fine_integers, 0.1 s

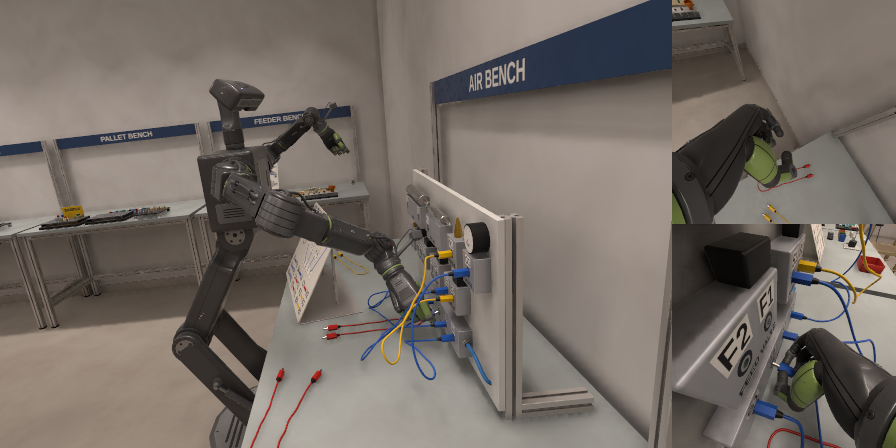R 534 -448 59, 52 3 -86, -3 -100 -5, 2, tips 18 34 106, 18 57 108, 7 44 65, -10 42 58, -22 41 53. L 407 442 411, 56 -40 -73, -21 -92 34, 14, tips 17 -27 106, 18 -67 108, 6 -43 74, -9 -41 66, -22 -39 60. Base. Camera 332 -1334 554, -1 97 -25, 99 -2 -11
53356,-44815,5930,-29824,635,-8297,196,1807,3396,10599,1838,5734,10798,665,4449,6512,-983,4229,5794,-2156,4127,5252,40724,44245,41094,25957,-1221,8744,1366,1750,-2673,10626,1756,-6744,10791,603,-4333,7424,-949,-4071,6585,-2153,-3860,5993,0,0,0

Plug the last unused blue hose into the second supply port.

53405,-44984,6319,-29834,650,-8277,0,1868,3904,10397,1934,5140,10518,665,4450,6312,-983,4329,5594,-2138,4128,5101,40726,44243,41093,25957,-1223,8746,1326,1763,-2656,10688,1756,-6747,10786,600,-4335,7435,-950,-4075,6592,-2139,-3858,5999,1,1,-3
